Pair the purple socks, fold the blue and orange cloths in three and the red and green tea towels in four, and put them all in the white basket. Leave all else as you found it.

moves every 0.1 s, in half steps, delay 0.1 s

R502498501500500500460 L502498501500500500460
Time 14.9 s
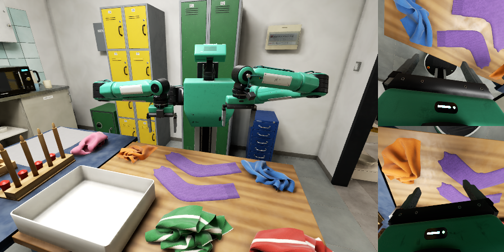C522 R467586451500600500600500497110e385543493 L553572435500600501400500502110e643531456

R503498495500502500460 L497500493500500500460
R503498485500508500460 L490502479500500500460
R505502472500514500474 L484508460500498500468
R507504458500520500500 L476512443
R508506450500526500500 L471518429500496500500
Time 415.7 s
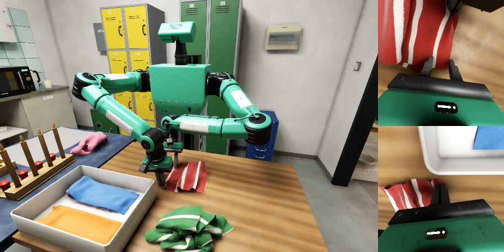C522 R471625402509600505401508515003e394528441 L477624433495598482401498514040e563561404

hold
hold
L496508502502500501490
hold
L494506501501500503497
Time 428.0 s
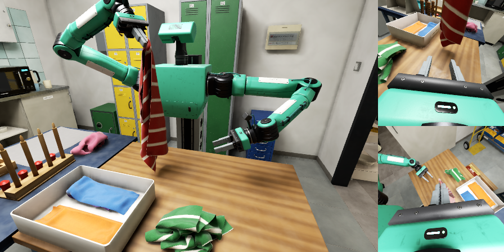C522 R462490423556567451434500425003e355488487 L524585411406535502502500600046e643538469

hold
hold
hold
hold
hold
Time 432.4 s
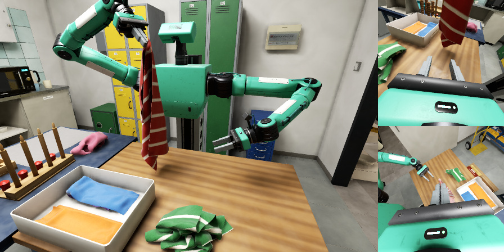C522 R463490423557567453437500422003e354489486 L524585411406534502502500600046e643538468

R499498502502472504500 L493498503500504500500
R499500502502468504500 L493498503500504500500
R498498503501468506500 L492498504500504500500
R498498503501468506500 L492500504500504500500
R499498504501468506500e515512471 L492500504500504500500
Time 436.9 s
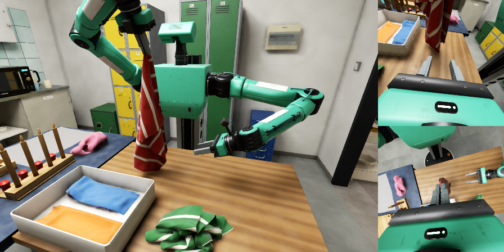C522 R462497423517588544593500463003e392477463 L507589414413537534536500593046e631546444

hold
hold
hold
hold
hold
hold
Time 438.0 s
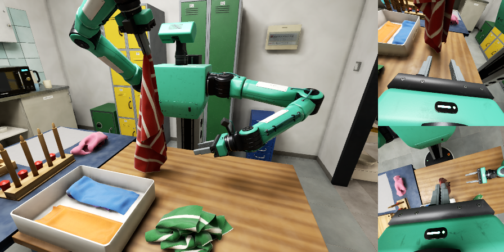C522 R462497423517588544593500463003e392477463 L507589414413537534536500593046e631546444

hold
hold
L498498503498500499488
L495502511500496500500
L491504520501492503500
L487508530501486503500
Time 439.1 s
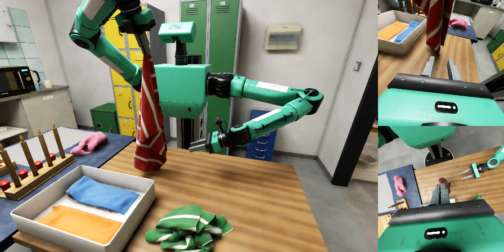C522 R462497423517588544593500463003e392477463 L500593425407534514515500599034e634547449

L451512532501476503500
L448512530499478504500
L444510525499480504500e448484428
L445508520501482503500e441480420
L451508515499484502500e436488427
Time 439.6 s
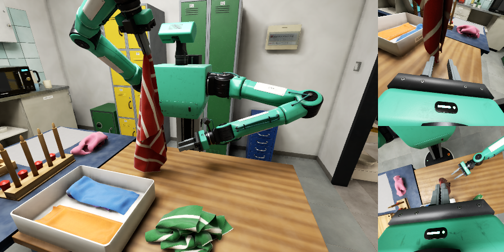C522 R462497423517588544593500463003e392477463 L486596432405530495494499600034e627547439

L459508513499488502500e446500444
L470504508500492500500e460502460
L478502504500494500500
L488500504
hold
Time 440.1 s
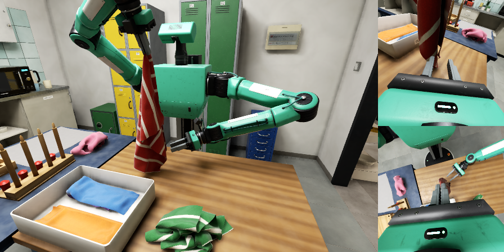C522 R462497423517588544593500463003e392477463 L478598433405529486485499599034e615546426

hold
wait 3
L496502502
L493504503
L488508504
L485512504
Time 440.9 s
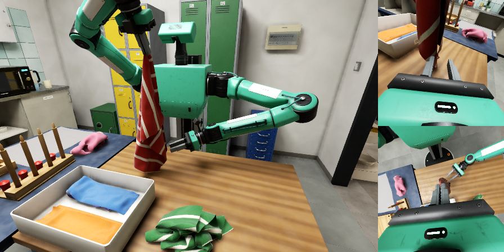C522 R462497423517588544593500463003e392477463 L477599434405529486485500599034e614547424

L483512503
L481512504500498500500
L477510501
L477508501
L480506498
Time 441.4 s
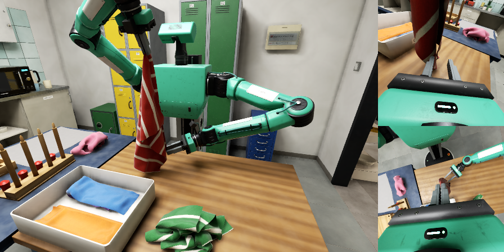C522 R462497423517588544593500463003e392477463 L473602434405529485485499599034e608550420

L483504500
L488502499
L490500500
hold
hold
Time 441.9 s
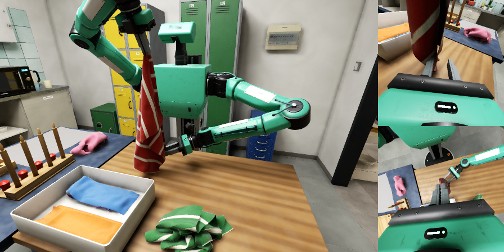C522 R462497423517588544593500463003e392477463 L469603433405529485485499599034e603551417

hold
hold
hold
hold
hold
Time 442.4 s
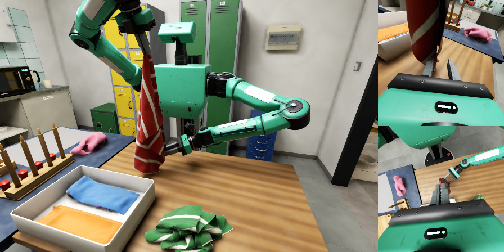C522 R462497423517588544593500463003e392477463 L469603433405529485484499599034e603551417

L499498497500500500484
L501498496
L499498497
hold
hold
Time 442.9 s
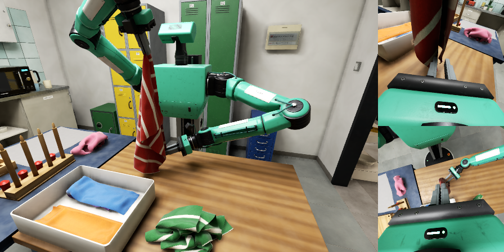C522 R462497423517588544593500463003e392477463 L469603432405529485484499599018e603551417

hold
hold
hold
L501500498498500499482
L501500496
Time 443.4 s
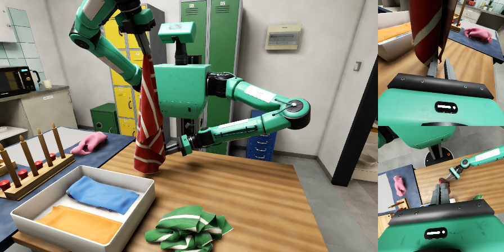C522 R462497423517588544593500463003e392477463 L469603432405529485484499599018e603551417

L499498497
hold
hold
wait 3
R498500503500502500500 L509494501500502500500
R498502503500504500500 L520490502501504498500
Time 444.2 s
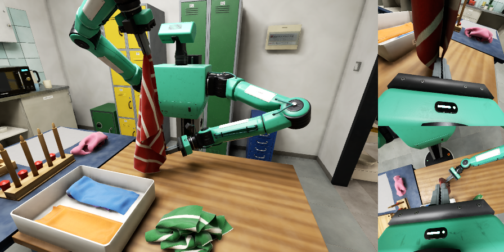C522 R462497423517588544593500463003e392477463 L469603431406529485485500599002e605550418

R495502504499508502500 L533486501501504496500
R495502504497510501500 L542482500500506493500
R492502504497514501500 L547476498500508493500
R492504504498516499500 L551472496501508491500
R491506503500518500500 L552468495500508490500
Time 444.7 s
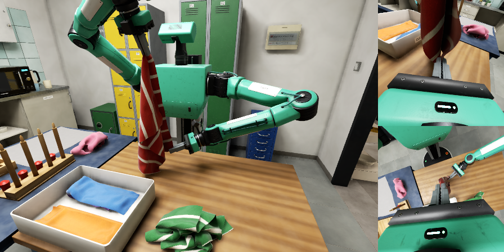C522 R462498423520589541590500456003e389477465 L478599431406533490489500599002e614543424

R490506500499518502500 L551466494499510487500
R490506500499520502500 L547466491500510486500
R491506503498522499500e480494515 L545466487500508486500
R491506503498518499500 L532472488498506489500
R493502503500512500500 L519480494498504492500
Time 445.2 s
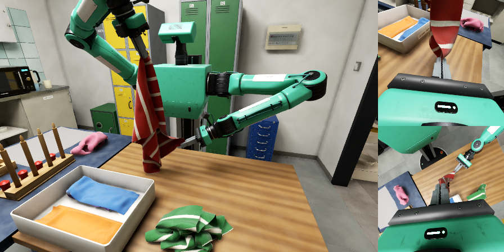C522 R460500422527589537580500441003e384476468 L492591428410543497497500600002e624525435

R496502499500510500500 L511484498499504494500e510488514
R497502501499508502500 L512486496499504494500e520512521
R495500504499508502500 L516488494497502493500e523522526
R497500505500508500500 L517488492499502494500e519518522
R493502503498512499500 L520480492500504493500e522520528
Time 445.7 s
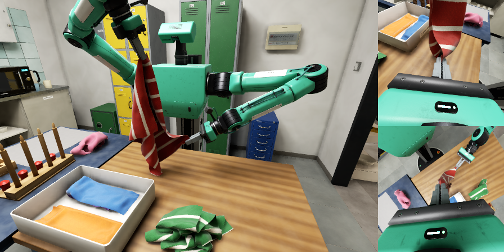C522 R459501422529589534574501433003e382476470 L497587426413549499500502600002e628521441

R488506499498518499500 L529468486499506487500e533526540
R486508500500522500500 L537460482499508484500e534530543
R487510501500524500500 L539458478499508484500e525528534
R487510501499524502500 L539458478497508483500e517520524
R486512500499524502500 L538458477497508483500e509510516
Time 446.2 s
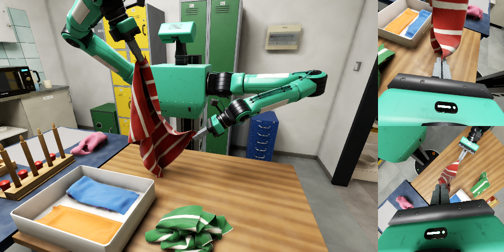C522 R456503422535589528562500422003e377476474 L505579421418558503505502600002e636528451

R486512500498526499500 L536456476494506484500
R485514497496526495500 L536454476491504484500
R487512498495524494500 L534454475490504483500
R487516498496524495500e471502521 L533454477488502482500
R485518497496524495500e472502522 L533454474488502482500
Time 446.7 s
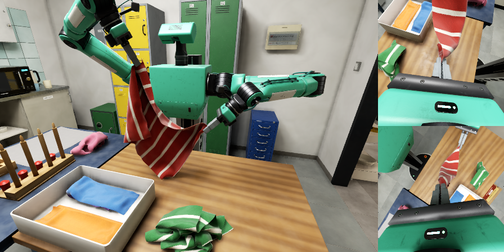C522 R453507421542589517543497410003e370477480 L516568414428570503511507599002e638529456

R485520497497524493500e472506522 L534452472488502482500
R485522497496524492500 L531454473490504483500
R483522496495524494500 L529452472487504484500
R483522496496524495500 L529452469487502484500
R486524495496524495500 L529452469488502482500
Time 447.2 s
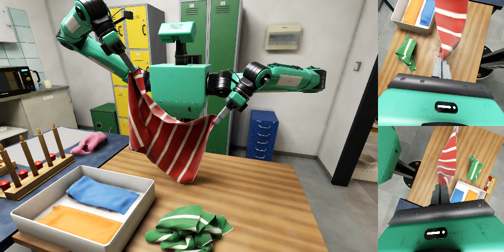C522 R450513419549587504522492403003e363478487 L525556406440580497515515598002e637525455

R485526494495524494500 L529454469488502482500
R483526493493524493500 L527454465486502481500
R481528492490524493500 L526454462486502481500
R484530491487524494500e478506531 L524454461486504481500
R484532489486524493500e481504531 L526456459486504481500
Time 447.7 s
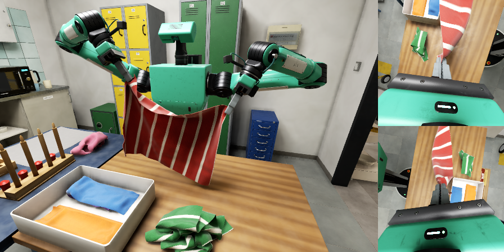C522 R446520416553584488499486401003e356481493 L533544397454588489520523595002e634518452

R482532488485524494500 L524458458486504481500
R484532489487522494500 L520462460487504484500
R485528490487518494500 L517468465489502485500
R488520492491514496500 L511474474491502489500
R491514496492510497500 L508480481492502490500
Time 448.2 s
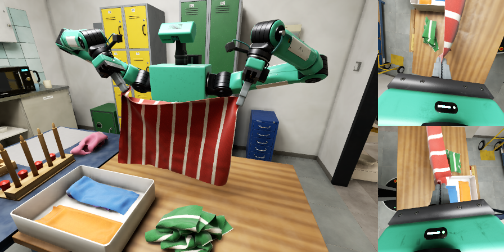C522 R442529412554578467478475406003e351483500 L539534385468592480528529592002e630511447

R496508499496506499500 L505488489
L502494497
hold
hold
hold
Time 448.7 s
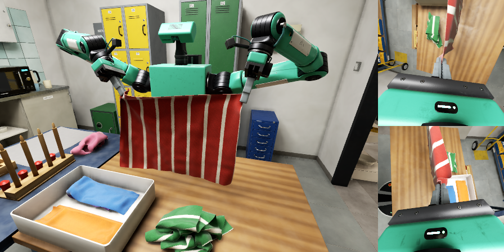C522 R441531412553576462473472408003e350483502 L540531382472593477530531590002e628509446

hold
hold
L499498504
hold
hold
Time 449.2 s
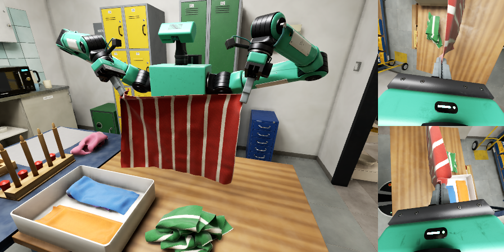C522 R441531412553576462473473408003e350483502 L540532382471593478530531590002e628509446

hold
hold
hold
hold
hold
